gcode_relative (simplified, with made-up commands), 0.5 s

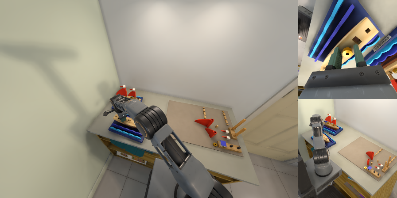R 378 501 909, 0 0 -100, 69 72 0, 35. Base. Camera 18 189 1555, 67 19 -71, 27 -96 0

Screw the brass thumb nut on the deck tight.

G91 G1 X0.2 Y-0.2 Z0.3 A0.0 B0.1 C62.9 S34.6
